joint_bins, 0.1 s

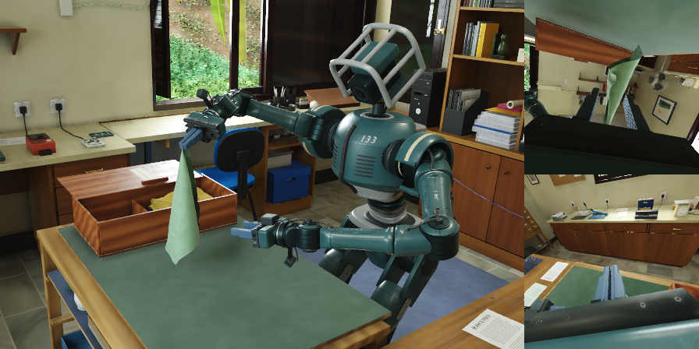R joints 110 51 -94 105 61 -41 -136, 611 -146 379, 85 39 -36, 44 -89 7, 2. L joints 70 46 -86 99 -26 16 98, 531 21 176, 35 -92 -18, 94 35 1, 44. Torso joints 349. Base. Camera 1230 1089 764, -55 -77 -32, -82 57 3

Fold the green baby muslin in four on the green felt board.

128 128 128 128 128 128 128 0 128 128 128 128 128 128 128 103 128 128 128 128
